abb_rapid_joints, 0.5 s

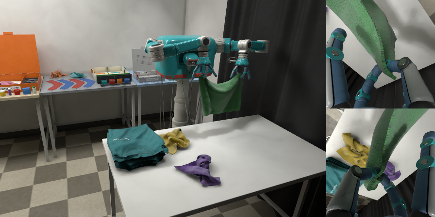R joints 85 35 -60 107 84 -100 91, 417 -62 1222, 17 2 -98, 98 -6 17, 0, tips 0 -10 121, 85 0 117, 0 4 118, -75 0 122. L joints 71 68 -56 124 89 -87 72, 409 226 1199, 19 -12 -98, -98 -3 -18, 0, tips 0 8 120, 75 0 122, 0 -4 119, -75 0 122. Torso joints 627. Base. Camera 1690 -830 1615, -86 34 -39, 35 93 3
T_ROB_R: MoveAbsJ [85.2,34.8,-59.7,106.9,84.2,-100.3,90.6], vmax, fine, tool0;
T_ROB_R: g_MoveTo 0.3;
T_ROB_R: Set_thumb [0.0,-9.8,121.2];
T_ROB_R: Set_index [85.1,0.0,117.4];
T_ROB_R: Set_middle [0.0,3.9,117.7];
T_ROB_R: Set_ring [-75.4,0.0,121.8];
T_ROB_L: MoveAbsJ [70.9,68.1,-55.6,124.0,88.6,-86.6,71.7], vmax, fine, tool0;
T_ROB_L: g_MoveTo 0.0;
T_ROB_L: Set_thumb [0.0,7.8,120.2];
T_ROB_L: Set_index [75.1,0.0,121.9];
T_ROB_L: Set_middle [0.0,-3.9,119.4];
T_ROB_L: Set_ring [-75.2,0.0,122.2];
Set_torso [626.6];
Set_base [0.0,0.0,0.0];

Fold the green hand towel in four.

T_ROB_R: MoveAbsJ [84.4,34.1,-61.1,109.4,83.4,-100.3,89.1], vmax, fine, tool0;
T_ROB_R: g_MoveTo 0.1;
T_ROB_R: Set_thumb [0.0,8.7,108.2];
T_ROB_R: Set_index [85.3,0.0,117.7];
T_ROB_R: Set_middle [0.0,-17.4,100.7];
T_ROB_R: Set_ring [-75.1,0.0,121.9];
T_ROB_L: MoveAbsJ [75.0,66.0,-57.7,123.9,88.9,-93.7,73.2], vmax, fine, tool0;
T_ROB_L: Set_thumb [0.0,-9.3,108.0];
T_ROB_L: Set_index [75.7,0.0,122.1];
T_ROB_L: Set_middle [0.0,20.2,99.5];
T_ROB_L: Set_ring [-75.1,0.0,122.3];
